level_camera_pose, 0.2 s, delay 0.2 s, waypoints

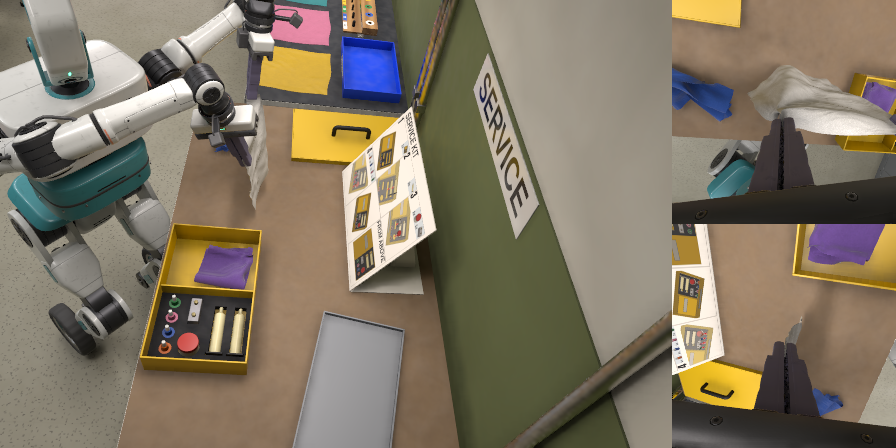R -97 877 892, 27 94 22, -96 26 6, 2. L -101 832 1081, -7 99 -15, 30 -12 -95, 2. Base. Camera 1131, 10 77 63, 99 -13 0
R476719473527594522404526506002 L475708520493599485530488405002 B500500500

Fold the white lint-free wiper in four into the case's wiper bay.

R475718473528595515404528502000 L474712521492599485521487403000
